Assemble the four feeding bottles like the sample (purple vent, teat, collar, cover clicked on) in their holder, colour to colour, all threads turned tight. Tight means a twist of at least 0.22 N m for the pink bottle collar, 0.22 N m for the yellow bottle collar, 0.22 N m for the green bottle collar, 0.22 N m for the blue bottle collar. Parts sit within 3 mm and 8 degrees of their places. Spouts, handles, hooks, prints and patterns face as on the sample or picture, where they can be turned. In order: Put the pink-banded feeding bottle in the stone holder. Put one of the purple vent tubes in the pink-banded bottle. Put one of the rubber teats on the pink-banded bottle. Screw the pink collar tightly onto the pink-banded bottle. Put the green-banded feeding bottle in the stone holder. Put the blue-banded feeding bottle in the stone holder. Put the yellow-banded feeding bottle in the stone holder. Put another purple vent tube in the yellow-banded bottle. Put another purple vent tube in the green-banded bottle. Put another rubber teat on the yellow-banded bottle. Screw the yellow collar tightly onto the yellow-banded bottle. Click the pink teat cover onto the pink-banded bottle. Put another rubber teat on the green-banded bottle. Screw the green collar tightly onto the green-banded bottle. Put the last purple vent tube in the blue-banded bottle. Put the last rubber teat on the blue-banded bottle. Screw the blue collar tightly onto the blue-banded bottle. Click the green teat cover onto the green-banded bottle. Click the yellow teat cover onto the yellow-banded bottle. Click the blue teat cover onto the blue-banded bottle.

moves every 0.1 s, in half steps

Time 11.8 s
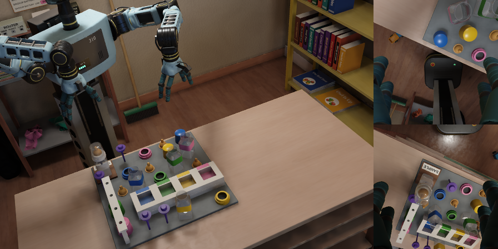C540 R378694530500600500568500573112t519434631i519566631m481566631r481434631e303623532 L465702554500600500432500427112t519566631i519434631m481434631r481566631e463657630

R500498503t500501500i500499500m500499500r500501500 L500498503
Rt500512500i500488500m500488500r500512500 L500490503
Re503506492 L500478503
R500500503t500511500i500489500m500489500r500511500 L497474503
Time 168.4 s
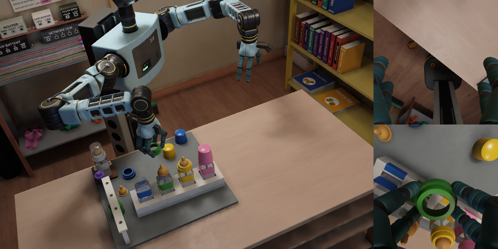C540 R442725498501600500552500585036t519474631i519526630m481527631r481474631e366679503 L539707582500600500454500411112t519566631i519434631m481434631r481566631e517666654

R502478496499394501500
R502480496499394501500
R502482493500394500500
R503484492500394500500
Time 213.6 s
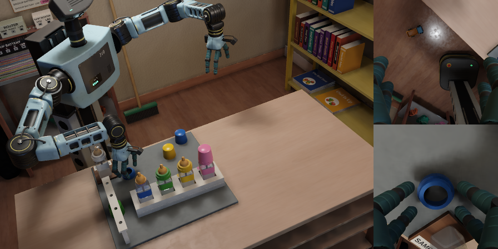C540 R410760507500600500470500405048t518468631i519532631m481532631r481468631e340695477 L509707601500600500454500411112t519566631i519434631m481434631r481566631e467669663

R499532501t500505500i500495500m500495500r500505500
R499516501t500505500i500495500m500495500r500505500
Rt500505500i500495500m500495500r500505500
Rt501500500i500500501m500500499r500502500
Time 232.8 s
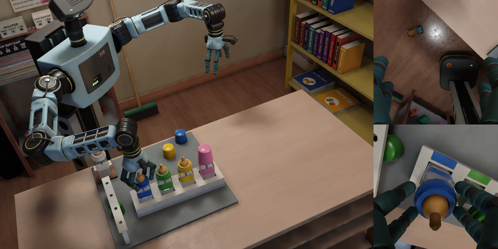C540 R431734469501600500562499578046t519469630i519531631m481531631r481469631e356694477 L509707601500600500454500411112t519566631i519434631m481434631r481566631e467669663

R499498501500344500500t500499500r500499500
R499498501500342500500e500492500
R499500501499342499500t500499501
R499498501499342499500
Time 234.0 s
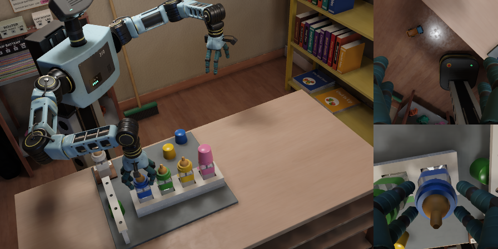C540 R431734469499600500404499473049t519467631i519533632m481532631r481468631e356692477 L509707601500600500454500411112t519566631i519434631m481434631r481566631e467669663

R497498503500428500500
R499500501500466500500t500505499i500494499m500495500
R499500501500510500500t500505500i500494500m500495500r500505500
R499502501500550500500t500502500i500498500m500499500r500501500
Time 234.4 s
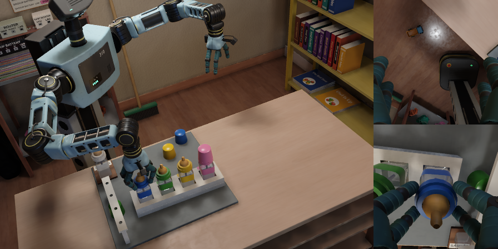C540 R431734469499600500409499458040t519472631i519528631m481528631r481472632e356692477 L509707601500600500454500411112t519566631i519434631m481434631r481566631e467669663

R499502501500588500500t500505499i500492498m500492498r500508498
R499502501500614500500t500509498i500485496m500484496r500516496
R499502501500632500500t500513496i500479493m500478493r500522493e500498500
R499500501499638499500i500480494
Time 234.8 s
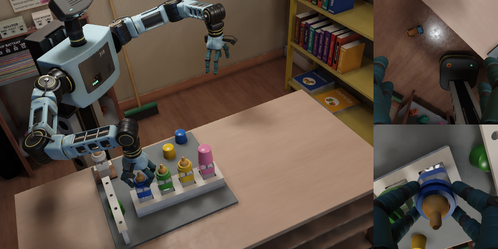C540 R431734469499600501401499516036t519474631i519527631m481527631r481474631e356692477 L509707601500600500454500411112t519566631i519434631m481434631r481566631e467669663

R499500501499642499500
R499500501500642500500
R499500501500644500500
R499500501500644500500
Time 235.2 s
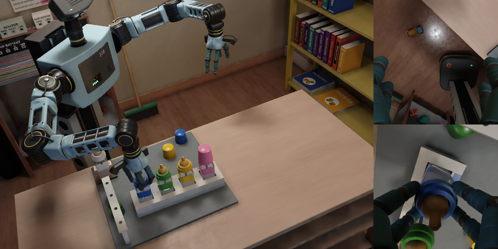C540 R431735469500600501441499581036t519474630i519527631m481527631r481474631e356692477 L509707601500600500454500411112t519566631i519434631m481434631r481566631e467669663

R499500501500644500500
R499500501500642500500
R499500501500642500500
R499500501500642500500
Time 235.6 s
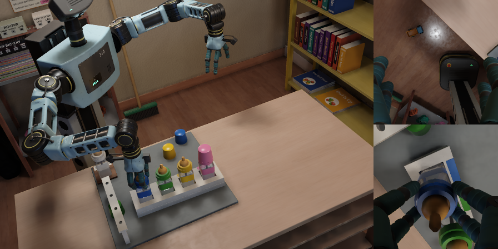C540 R431735469501600501514499599036t519474630i519527631m481527631r481474631e355693477 L509707601500600500454500411112t519566631i519434631m481434631r481566631e467669663

R499500501500644500500
R499500501500640500500
R499500501500618500500
R499500501500590500500
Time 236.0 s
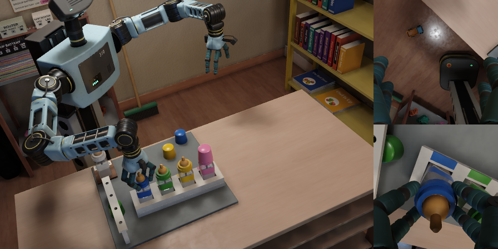C540 R431735469501600500575499566036t519474630i519527631m481527631r481474631e355694477 L509707601500600500454500411112t519566631i519434631m481434631r481566631e467669663

R499500501500556500500
R500500500500530500500
hold
hold
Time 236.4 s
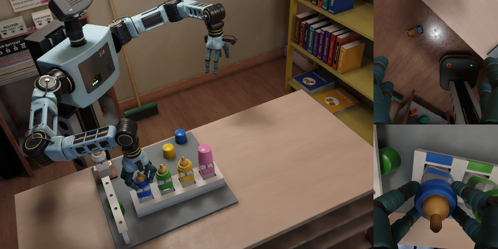C540 R431735469501600500585499552036t519474630i519526631m481527631r481474631e356694477 L508707601500600500454500411112t519566631i519434631m481434631r481566631e467669663

hold
R499500501500500500500
hold
hold
hold
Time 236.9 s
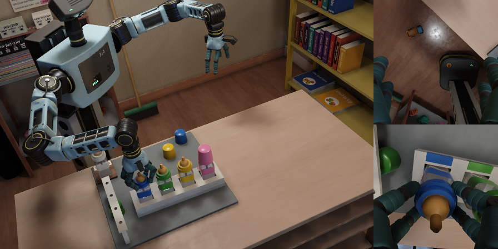C540 R431735469501600500585499553037t519473631i519527631m481527631r481474631e356694477 L509707601500600500454500411112t519566631i519434631m481434631r481566631e467669663

hold
R499498501t499509498i500486496m500485496r500515496
Rt500503499i500495499m500495499r500505499
R500494500t500499500i500501500m500501500r500499500
Rt500497500i500503500m500503500r500497500
R499494501t500495500i500505500m500505500r500495500
Rt500494500i500507500m500506500r500493500
Rm500504500r500494500
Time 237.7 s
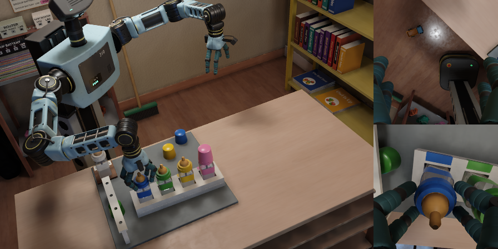C540 R431734469501600500585499552047t519468631i519531631m481532631r481469631e356694477 L509707601500600500454500411112t519566631i519434631m481434631r481566631e467669663

Rt500498500i500503500r500497500
hold
hold
R497468500495490497500
R492436500491478492500t500497500i500503500m500503500r500497500
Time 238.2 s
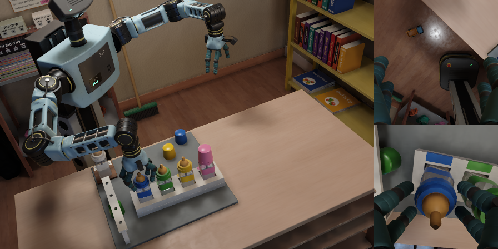C540 R431733469501600500585499553052t519466631i519534631m481534631r481466631e356694477 L509707601500600500454500411112t519566631i519434631m481434631r481566631e467669663

R472404496481456485500
R447398489476438476500
R411436475472424469500
R383490465472418463500
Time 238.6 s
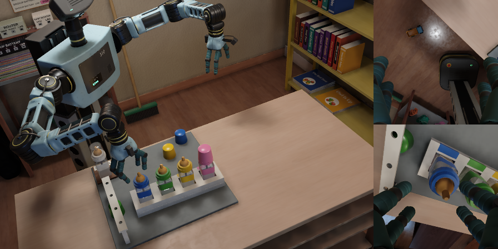C540 R425719467514599490567498575057t519463631i519536631m481536631r481464631e344689476 L509707601500600500454500411112t519566631i519434631m481434631r481566631e467669663

R369540462477414459500
R366570461481412458500
R367586463487412455500e323416599
R373594460491414451500e372444591
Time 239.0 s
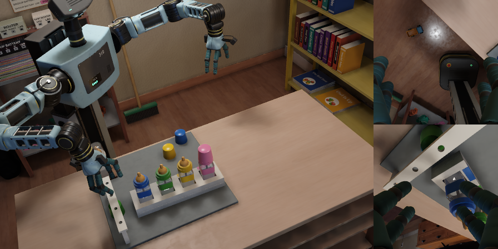C540 R406728461540592493523497597057t519463631i519537631m481536631r481464631e310677486 L508707601500600500454500411112t519566631i519434631m481434631r481566631e467669663

R383604460497418449500e417492563
R396612459500422449500
R421610466502430455500
R449600476502440463500
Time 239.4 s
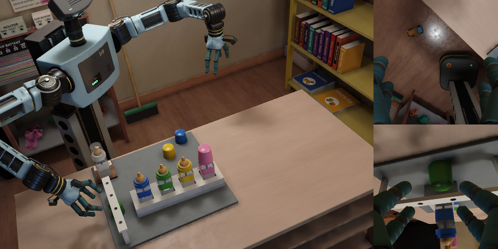C540 R390745456561578517479496598057t519463631i519537631m481536631r481463631e301677493 L508707601500600500454500411112t519566631i519434631m481434631r481566631e467669663

R474568489503460476500
R489536497499478487500
hold
hold
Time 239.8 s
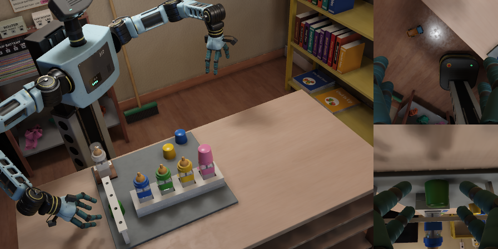C540 R387754454565571528462498592057t519463631i519537631m481536631r481463631e304681490 L509707601500600500454500411112t519566631i519434631m481434631r481566631e467669663

hold
hold
R521510511
R540520521
